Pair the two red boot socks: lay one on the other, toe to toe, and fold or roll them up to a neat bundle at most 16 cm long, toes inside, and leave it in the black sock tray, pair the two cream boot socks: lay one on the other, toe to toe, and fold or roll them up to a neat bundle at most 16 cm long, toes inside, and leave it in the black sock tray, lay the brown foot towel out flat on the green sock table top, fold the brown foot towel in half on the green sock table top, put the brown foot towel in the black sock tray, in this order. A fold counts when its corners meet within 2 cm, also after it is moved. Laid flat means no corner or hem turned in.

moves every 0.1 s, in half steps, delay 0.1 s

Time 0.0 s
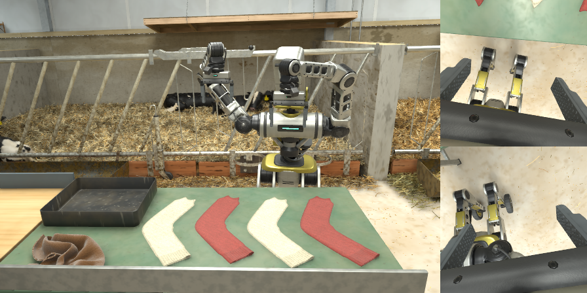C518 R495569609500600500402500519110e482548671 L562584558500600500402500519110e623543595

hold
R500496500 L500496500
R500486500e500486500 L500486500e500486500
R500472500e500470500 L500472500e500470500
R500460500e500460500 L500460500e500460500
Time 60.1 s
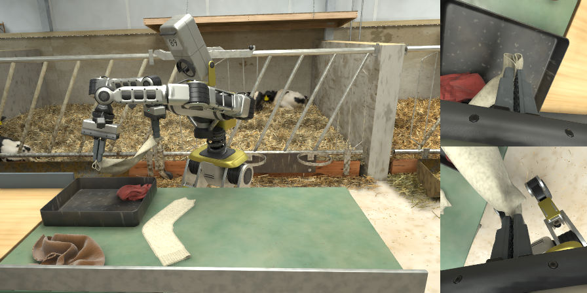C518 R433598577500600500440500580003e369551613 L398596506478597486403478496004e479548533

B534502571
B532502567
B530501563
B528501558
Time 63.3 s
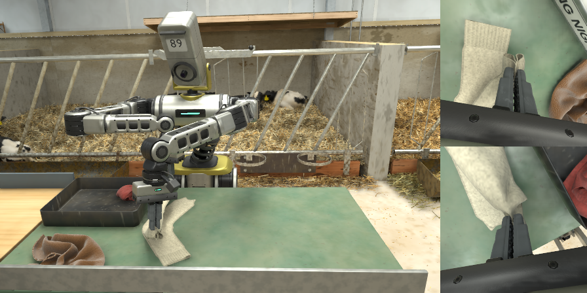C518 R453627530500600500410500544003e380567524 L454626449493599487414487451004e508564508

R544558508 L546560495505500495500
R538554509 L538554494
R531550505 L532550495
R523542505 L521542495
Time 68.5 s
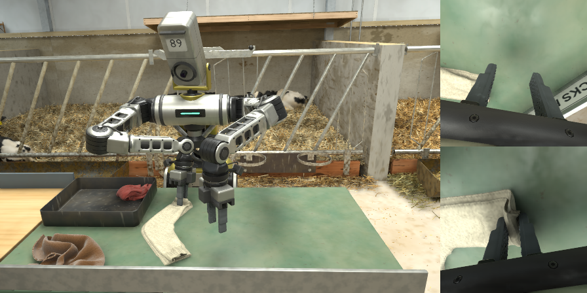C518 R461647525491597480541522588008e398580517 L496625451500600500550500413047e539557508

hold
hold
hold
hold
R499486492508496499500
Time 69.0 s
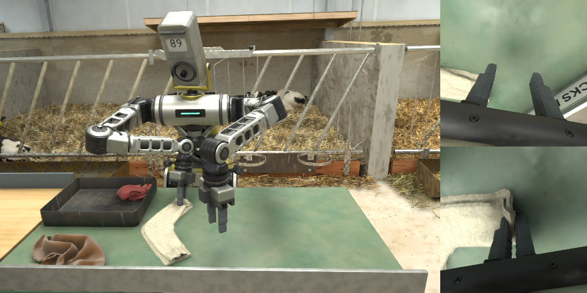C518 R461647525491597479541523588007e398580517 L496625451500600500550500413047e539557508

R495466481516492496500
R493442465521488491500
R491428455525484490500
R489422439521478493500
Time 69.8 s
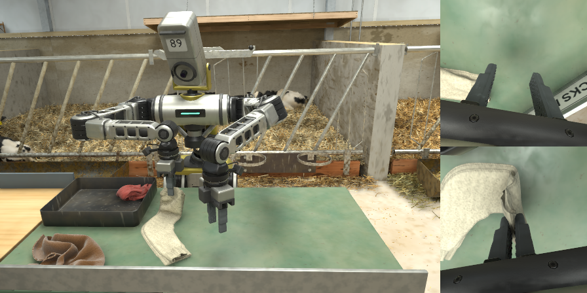C518 R456625502500600501515499599007e386569520 L496625451500600500550500413047e539557508

R483546412498466500500
R485564427498472500500
R488566443498478500500
R492558461498484500500
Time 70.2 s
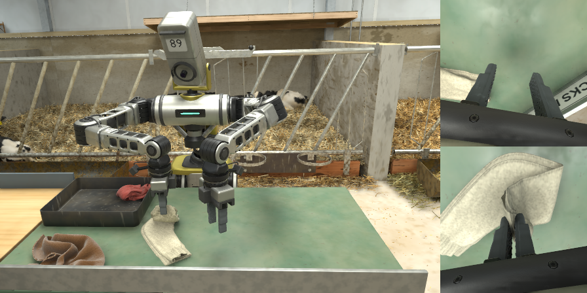C518 R452634485500600501493499600007e389573519 L496625451500600500550500413047e539557508

R496544476498490500515
R497522492
R499504504500498500529
R499496508
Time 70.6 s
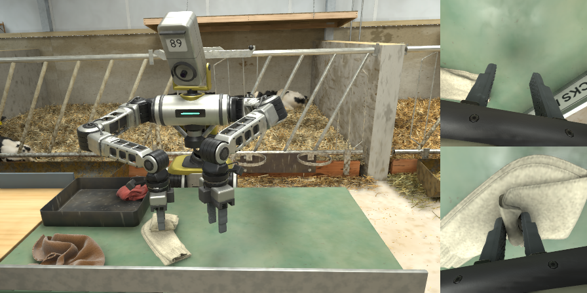C518 R451642480500600500487500599036e391578519 L496625451500600500550500413047e539557508

R501492510
R501478506
R498460502 L498500500500500500503
R492436503500498500500 L496502501
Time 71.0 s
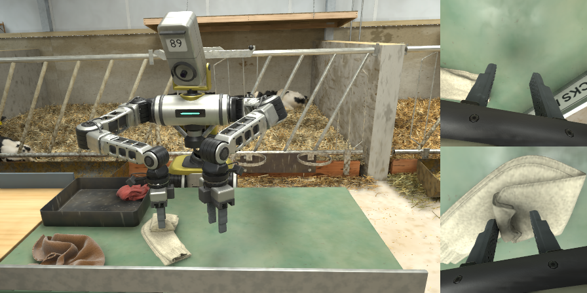C518 R452638482500600500486500599044e390577519 L496625451500600500550500413048e539557508

R481422507500492500514e479454507 L490504499500500502505e496502501
R452434517500476500500 L473506496499500506500e483502496
R421458528500462500518 L459508494499500510505
R404480532500456500500 L448510492499502510500
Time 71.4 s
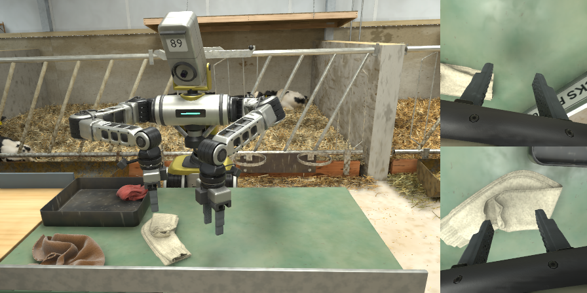C518 R444624485500600500474500597069e385569521 L492626450497600500550501413060e537558507

R400492533500454500513 L446510492500502512506
R400496535500452502500 L446512492500500512500
R400496535502452502512 L448512492500500512505
R400496535502454500500 L447512494500500512500
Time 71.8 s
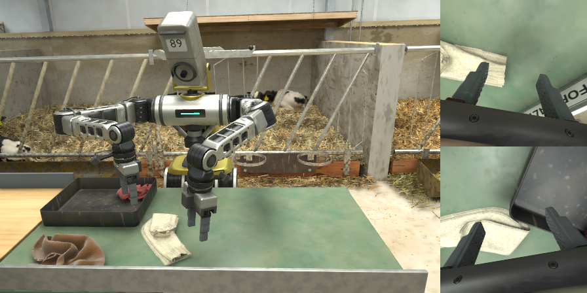C518 R423622492500600499443501582094e366568533 L481628449488599500549506413071e531561506

R402498533502454500511 L446510492500500512505
R406498532500456502500 L450510493499502510500
R415496529500460502504 L454510493498502510500
R435496524500468500500 L465508495499500508500
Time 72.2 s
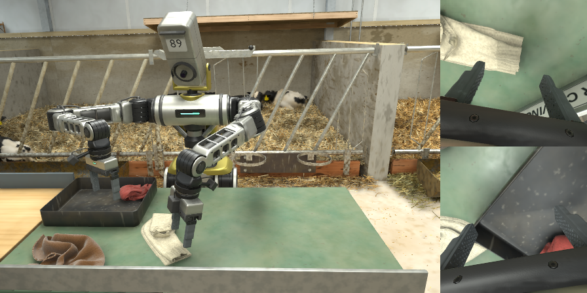C518 R402621499500600500419500559110e353569549 L470630447480598500547510413076e523566506

R456498517500478500500 L475506498499500506500
R477500507500488502500 L488504498
L498500498500500500503
hold
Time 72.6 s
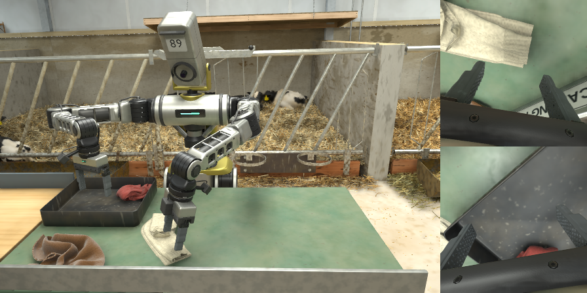C518 R394621502500600499412500547110e348569558 L465632447477597500547511412076e519568506

hold
hold
hold
L500518502500500498489
L501538504501500496476
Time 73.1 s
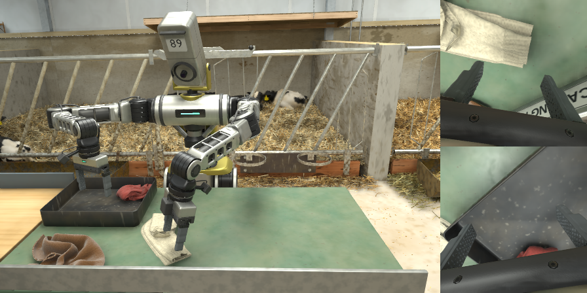C518 R394621502499600500412500547110e348569557 L465632447477597500547511413076e518568506

L499556506503500495500
L501562504503500493500
L500552502
L500534502502500498489
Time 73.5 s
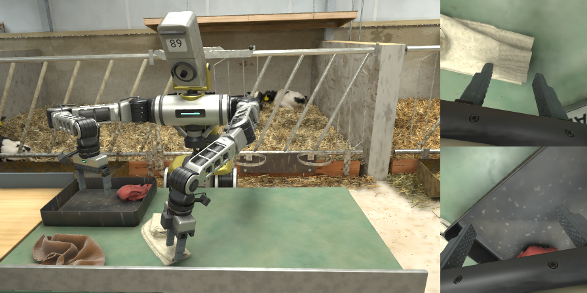C518 R394621502499600500412500547110e348569557 L465643448481598502548511413055e515574506

L499516504502500502500
L495506509505500503490
L494502511507500503500
L494500513509500503490
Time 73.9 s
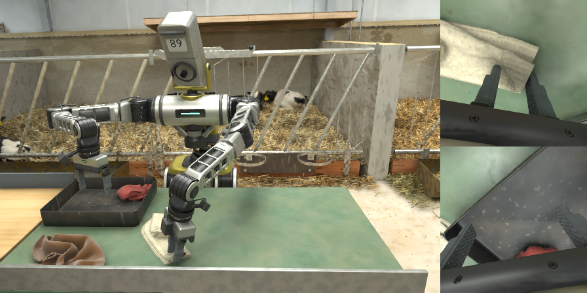C518 R394621502499600500412500547110e348569557 L465646449480598504548513413034e513578507

L492500513511500506490
L494500511511500508490
L494502511509500505490
L494504513504500501493
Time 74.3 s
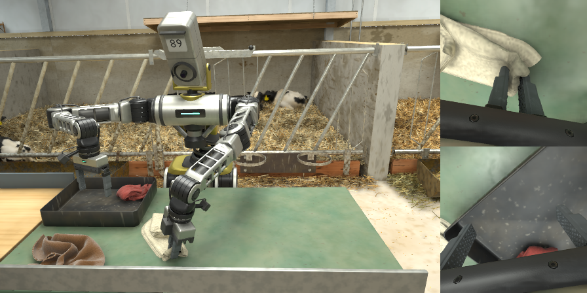C518 R394621502499600500412500547110e348569557 L464646451476596511547522414014e511579507

L494504511502500500493
L495504509500500500493
hold
hold
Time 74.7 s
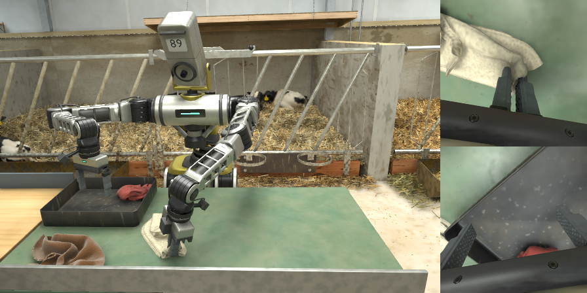C518 R394621502499600500412500547110e348569557 L462646453476596512547522414007e512579507

hold
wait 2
L499490504497502492500
L496472511492504485500
L492452517486506476500
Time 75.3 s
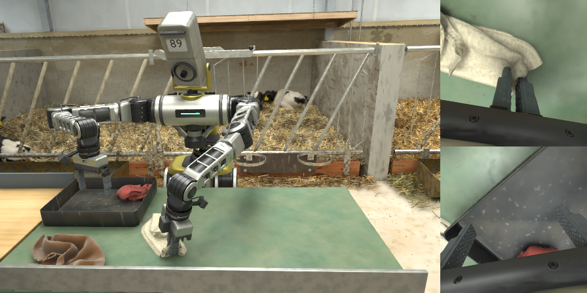C518 R394621502499600500412500547110e348569557 L462645454479597511547519414007e513578507

L492440527486510472500
L486436541486512476500
L483440551489514483500e505430503
L481448560495516491500e509438507
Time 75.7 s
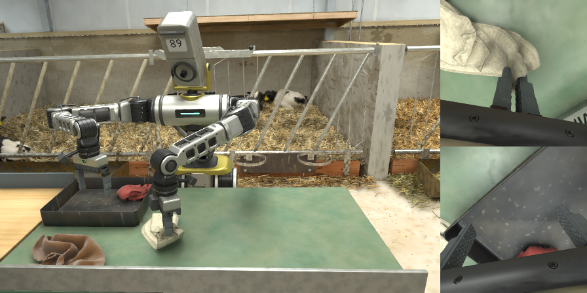C518 R394621502499600500412500547110e348569557 L459633461497600501542502409007e514565506

L477458566499520496500e511452506
L474480573502520500500
L473502577502520500500
L474524573500520500500
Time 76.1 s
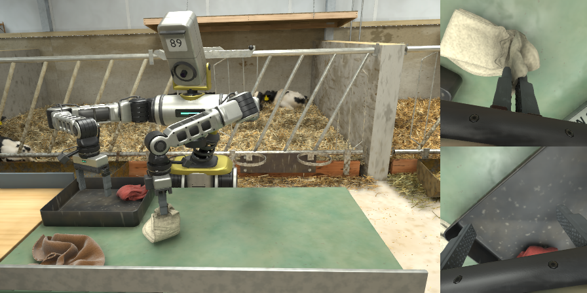C518 R394621502499600500412500547110e348569557 L455626476500600500529500404007e517554508

L475538566500518500500
L480544556502516500500
L484544545502512500500
L489540534500508502500
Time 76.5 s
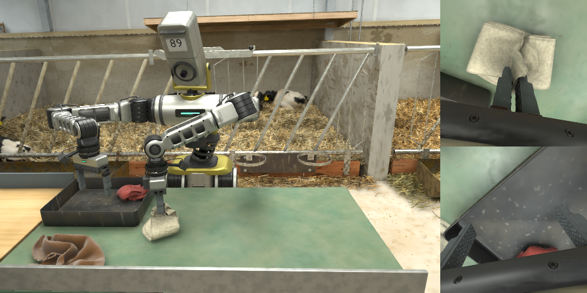C518 R394621502499600500412500547110e348569557 L450634489500600500516500401007e515555508

L492532526500506502514
L495516523500504500500
L498502525500502500524
L500494524
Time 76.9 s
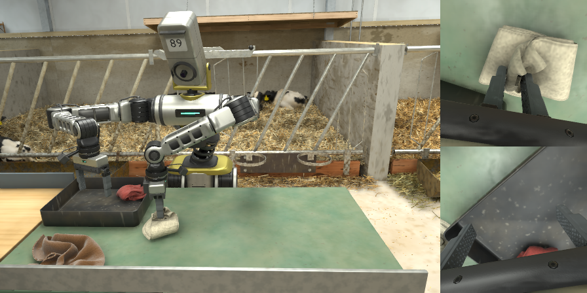C518 R394621502499600500412500547110e348569557 L448639495500600500512500401035e514557508

L499490522
L500476514
L503456506
L514430498e520456509
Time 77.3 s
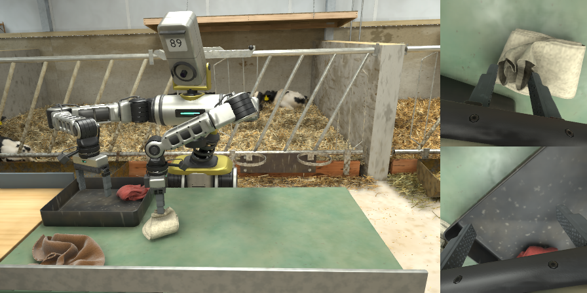C518 R394621502499600500412500547110e348569557 L448635499500600500512500401042e515554508

L529416492
L562432485
R502500500 L594460478
R510500497500498500500 L610480478502502500500
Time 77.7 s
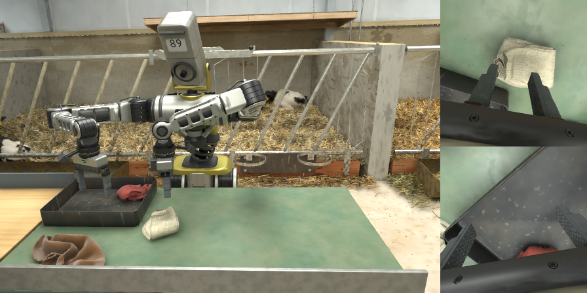C518 R394621502500600500412500547110e348569557 L458620496500600500512500401042e523545510

R521502493500494500500 L612488481502506498503
R537504488500490500500e516492469 L615492485500510498500e556500512
R552504484500486500500 L616494491500514500500e602498533
R566504480500482500500 L617494497500518502500e607506541
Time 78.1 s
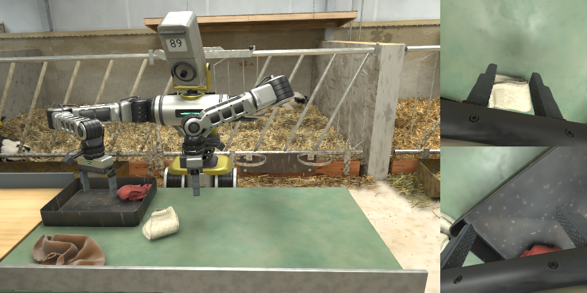C518 R400622500500600500409500542110e350569554 L482618493501600500507500400045e545543513

R578506478500478500500 L617496499500520500504
R581506476500478500500 L615496499500520498500
R581506474500478500500 L615496501500520498500
R583506476500478500500 L615496501500522498500
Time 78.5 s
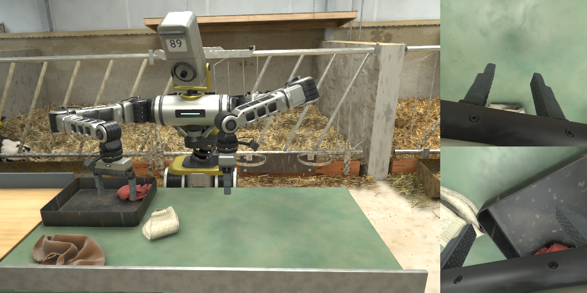C518 R418623494499600500403499526110e361569538 L510617492500600500490500400049e572547527

R583506476500478498500 L615494501500522500505e575522568
R581506476500478498500 L615494501502522500500
R581506476500478500500 L615496501500522498500
R577506476500478500500 L611496500500520498500
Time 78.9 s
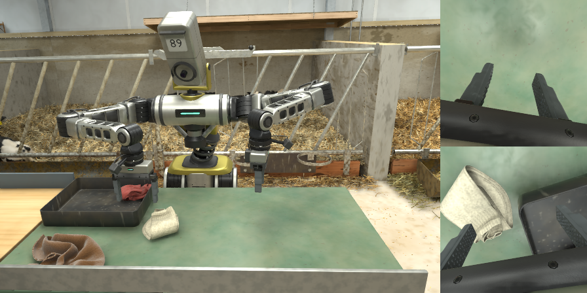C518 R434624490500600500401500512110e371569529 L532616493500600500476500403054e585551538

R571506477500480500500 L601496501500518500503
R556504482498484498500 L579496500502516500500
R539504488498488498500 L555498500502512498500
R519502493 L526498498
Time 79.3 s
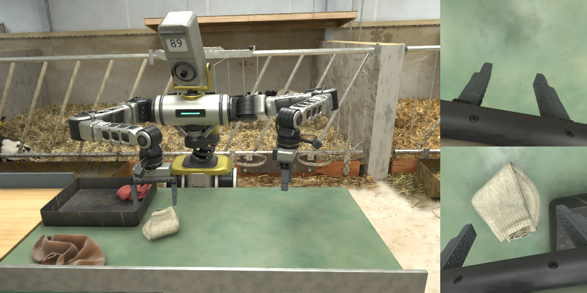C518 R448625486500600500400500498110e384570521 L552615493499600500464500407057e594559551

L508500499
L500500500
hold
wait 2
R502516500
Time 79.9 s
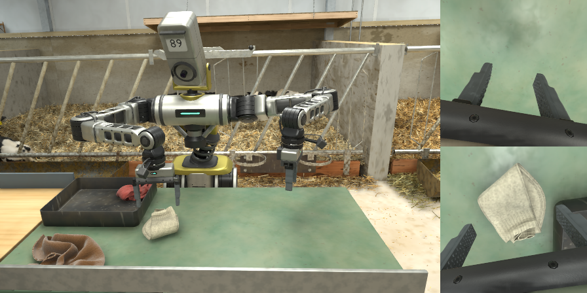C518 R449625485500600500400500497110e386570520 L554615493500600500463501407057e594559552

R504534497
R505556495
R507566491
R507566493
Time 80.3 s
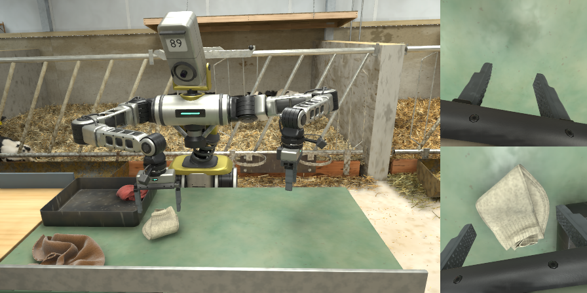C518 R450632484500600500400500497110e387574520 L554615493500600500463501407057e594559552

R505556495
R504544497500500500500
R502532500
R500518500
